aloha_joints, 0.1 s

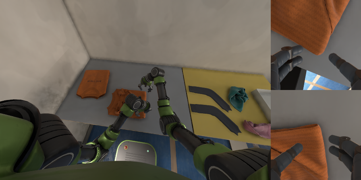R joints -16 25 85 38 -95 117, 595 -9 97, 0 0 -100, -4 -100 0, 49, tips 0 -34 146, 12 32 147, -12 32 147. L joints -32 -6 127 23 -87 149, 373 -9 97, 0 0 -100, 37 -93 0, 49, tips 0 33 146, 12 -32 147, -12 -33 147. Torso joints 615. Base. Head 8 56. Camera 104 10 809, 55 8 -83, 14 -99 0
[-0.554, -0.108, 2.210, 0.393, -1.511, 2.604, 0.39, 0.000, 0.033, 0.146, 0.012, -0.032, 0.147, -0.012, -0.033, 0.147, -0.271, 0.445, 1.489, 0.658, -1.661, 2.034, 0.39, 0.000, -0.034, 0.146, 0.012, 0.032, 0.147, -0.012, 0.032, 0.147, 0.615, 0.000, 0.000, 0.000, 0.141, 0.978]

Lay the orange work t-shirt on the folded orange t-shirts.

[-0.574, -0.094, 2.155, 0.378, -1.515, 2.566, 0.42, 0.000, 0.036, 0.146, 0.012, -0.035, 0.147, -0.012, -0.035, 0.147, -0.259, 0.435, 1.449, 0.702, -1.638, 1.963, 0.42, 0.000, -0.036, 0.146, 0.012, 0.035, 0.147, -0.012, 0.035, 0.147, 0.615, 0.000, 0.000, 0.000, 0.141, 0.978]
